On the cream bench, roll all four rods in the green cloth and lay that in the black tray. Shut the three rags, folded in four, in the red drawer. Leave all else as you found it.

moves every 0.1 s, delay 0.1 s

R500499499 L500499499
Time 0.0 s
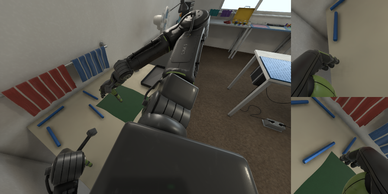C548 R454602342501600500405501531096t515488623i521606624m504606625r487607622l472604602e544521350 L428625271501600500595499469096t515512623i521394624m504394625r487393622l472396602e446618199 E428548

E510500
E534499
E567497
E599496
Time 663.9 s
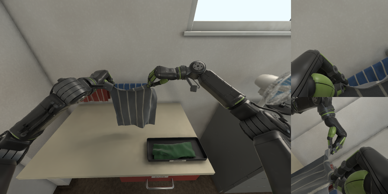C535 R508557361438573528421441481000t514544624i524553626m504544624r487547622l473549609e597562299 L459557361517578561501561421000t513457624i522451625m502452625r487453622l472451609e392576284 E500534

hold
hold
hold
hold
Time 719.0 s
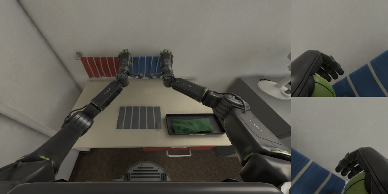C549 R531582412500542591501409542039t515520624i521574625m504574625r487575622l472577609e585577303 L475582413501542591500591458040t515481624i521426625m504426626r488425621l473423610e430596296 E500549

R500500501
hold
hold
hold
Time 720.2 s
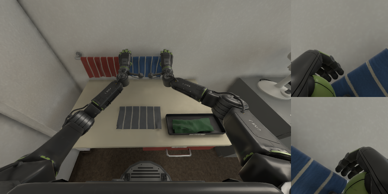C549 R531582413500542591501409542039t515520624i521574625m504574625r487575622l472577609e583576304 L475583414501542591500591458040t515481624i521426625m504426626r488425621l473423610e431595297 E500549

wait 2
Rt500505500i500496500m500495500r500495500l500496500 Lt500495500i500505500m500506500r500504500l500503500
hold
Ri500496500r500495500l500496500 Lt500495500i500505500m500506500r500504500
Rt500504500i500496500m500495500r500495500l500495500 Lt500496500i500505500m500506500r500504500l500503500
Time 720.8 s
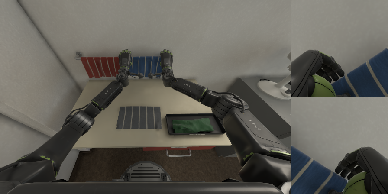C549 R531582413500542591501409542031t515524624i521570625m504570625r487570622l472573609e583576304 L475583414501542591500591458031t515477624i521430625m504431626r488429621l473426610e431595297 E500549

Rt500503500i500496500m500495500r500495500l500495500 Lt500496500i500505500m500506500r500504500l500503500
Rt500503500i500496500m500495500r500495500l500495500 Lt500496500i500505500m500506500r500504500l500504500
Rt500504500i500496500m500495500r500495500l500495500 Lt500496500i500505500m500506500r500504500l500505500
Ri500496500m500495500r500495500l500494500 Lt500496500i500505500m500506500r500504500l500505500
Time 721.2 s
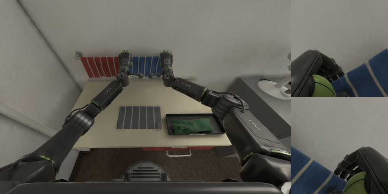C549 R531582413500542591501409542024t515527624i521566625m504566626r487565622l472568609e583576304 L475583414501542591500591458021t515472624i521436625m504437626r488433621l472430610e431595297 E500549

Rt500504500i500496500m500494499r500495500l500494500 Lt500496500i500505500m500507499r500504500l500505500
Rt500504500i500496500m500493499r500495500l500494500 Lt500495500i500505500m500508499r500504500l500506500
Rt500504500i500495500m500493499r500495500l501494500 Lt500494500i500506500m500504499r500504500l500506499
Rt500504500i500495500m500498499r501500500l501494500 Lt500493499i500507499m500503498r500504500l500506499
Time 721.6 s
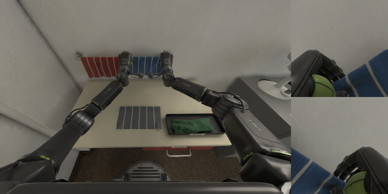C549 R531582414500542591501409542016t515531624i521563626m504563626r487560622l472561609e583576304 L475582414501542591500591458017t515471625i521439626m504439628r488438621l472436610e431595297 E500549

Rt500505500i500494500r500501499l500494500 Lt500498499i500509499r500504500l500506500
Rt500506500i500493500l500494500 Lt500492498i499506498m500507497r500510500l500509500
Rt500507500i500497499l500494500 Lt501488497i499508497m501509497
Rt500504499i500493498l500497500 Lt501483495i499510496m501509497r500502499
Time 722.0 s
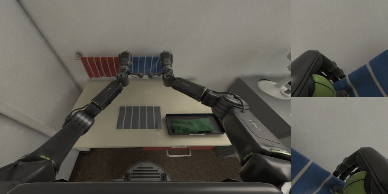C549 R530582414500542591501409542015t515533625i521562627m504563626r487560621l472553610e583576304 L475582414501541591500591459016t515471625i521441627m503440627r487443623l472445609e431595297 E500549

Rt500509497i500490497m500496499l500502500 Lr501505498
Rt501513496i499487497m500494499
Rt501516495i499486496m500493498 Lr501503499
Lr501504498
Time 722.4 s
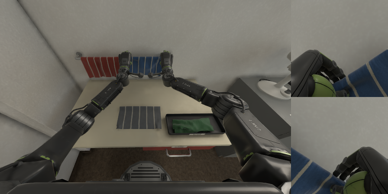C549 R531582414500542591501409542014t515533625i521562627m504563626r487560621l472554610e583576304 L475582414500541591500591459015t515471625i522441626m504440627r487443623l472448609e431595297 E500549

hold
hold
Lr500503499
hold
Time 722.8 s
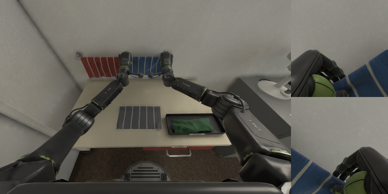C549 R531582414500542591501409542014t515533625i521562627m504563626r487560621l472554610e583576304 L475582414500541591500591459015t515471625i522441626m504440627r488443622l472448609e431595297 E500549

hold
hold
hold
hold
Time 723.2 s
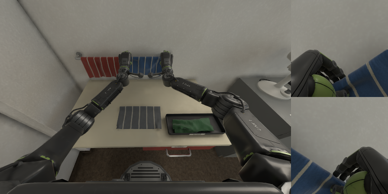C549 R531582414500542591501409542014t515533625i521562627m504563626r487560621l472554610e583576304 L475582414500541591500591459015t515470625i522441626m504440627r487443623l472448609e431595298 E500549

hold
hold
hold
hold
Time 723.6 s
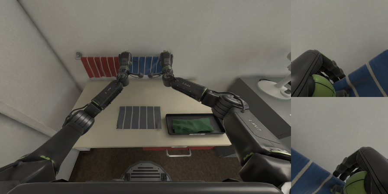C549 R531582414500542591501409542014t515533625i521562627m504563626r487560621l472554610e583576304 L475582414500541591500591459015t515470625i522441626m504440627r487443623l472448609e431595297 E500549

hold
Rt501518494i499485495r501499500 Lt501481495m500509497r500504498
R500501499 L499501498i499511496
L499500497m500509496
R500500498t502518494
R500500497 L500500497t501481494m501510496
L500499496
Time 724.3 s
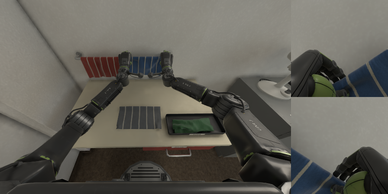C549 R530581413500542591501409542013t515534625i521562627m504562626r488559621l472554610e584576304 L475582414501542591500591458015t515470625i522441626m503440627r487442622l472448609e430595297 E500549

R500500498t501512497i500489497m501496499 L500499495r501504499
R500500498t501510497
R500500498t501511497 L500498495
R500500498t501513496i499488496m500496498 L500498494
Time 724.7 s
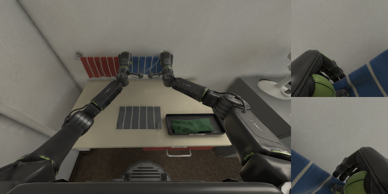C549 R530581412500542591501409542012t515535625i522561627m504561626r488559621l472554610e584576304 L475582413500542591500591458015t515470625i522440626m504440628r487442623l472448609e430595297 E500549

R501500498t502513496m500496498
R501500499t502513496i499489496 L500499496
R501500500m500498499 L499500497t501484496i499510497m500510496
R500500499t501510496i499491497 L499500498t501489497i499508498m500508497
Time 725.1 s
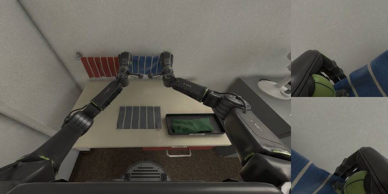C549 R530581412500542591501409542001t515541623i521556626m504559625r488559621l472554610e585576304 L475581412501541591500591459014t515469625i522441626m504440628r487445622l472448609e430596297 E500549

R500500499m500497499 L499501499t501489497
R500500499 L499501500t501488497i499506498l500501500
R500499499 Lt501489497m500505498r500501500
R500499498 L498501500t501489497i500505498m500505498
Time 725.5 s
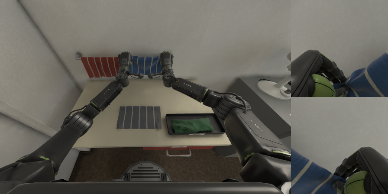C549 R530581412500542591501409542000t514543622i521556626m504559625r488559621l472554610e585576304 L475581411501542591500591458004t515464624i521446625m504444626r488446621l472448609e429596297 E500549

R500499498 Lt502489496i500505498m501506497
R500499498 L498500500t502489496i500506498r500501500
R500498498 Le498497501
R500498498 L499500499
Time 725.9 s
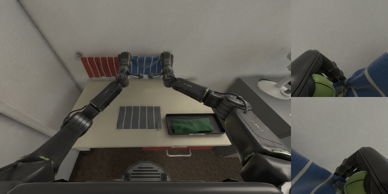C549 R530581411500542591501409542000t514543622i521556626m504558625r488559621l472554610e586576304 L475581411501542591500591458000t515461623i521446625m504445626r488447621l472449609e429596296 E500549

R500498497 Lr500501500
R500498497l500499499 L500500498
hold
R500497498 L499499498r500501499
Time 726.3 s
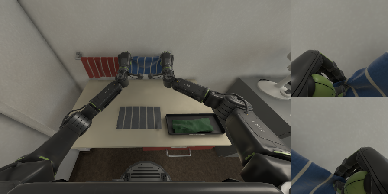C549 R531580410500542591501409542000t514543622i521556626m504558625r488559621l472554609e586576303 L475581410501542591500591458000t515461623i521446625m504446625r488448621l472449609e428596296 E500549

R500497497 L499498497
hold
R500498498 L500498497
R500498497
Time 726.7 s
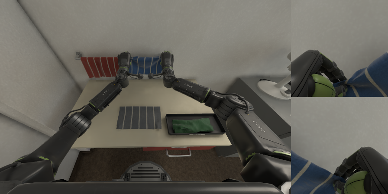C549 R531580409500542591501409542000t514543622i521556626m504557624r488559621l472553609e587576303 L474581409501542591500591458000t515461623i521446625m504446625r488449620l472449609e427596295 E500549

R500498497 L500498497
R500498497
R499497497 L500497497
hold
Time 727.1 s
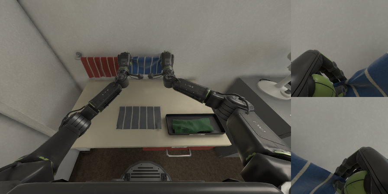C549 R531580408500542591501409542000t514543622i521556626m504557624r488559621l472553609e587576302 L475581409500542591500591458000t515461623i521446625m505446625r488449620l472449609e427596295 E500549

R500498498 L499498497
R500498497
L500498498
hold
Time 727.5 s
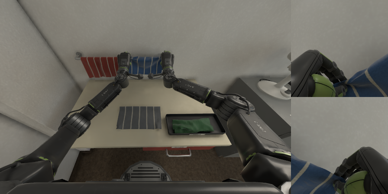C549 R531579408500542591501409542000t514543622i521556626m504557624r488559621l472553609e588576302 L474580408501542591500591458000t515461623i521446625m505447625r488449620l472449609e427596295 E500549

hold
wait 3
R500495497499500500500t503515494i499487495m500496499r500499500 L499494497499500500500t502482493i499511496m500506498
R500490494498500500500t504521490i499484493m500495497r500498499 L499490494498500500500t503477490i499513494m500508497r500501500
R501484491497500500500 L499485491497500499500t503476489i499514494
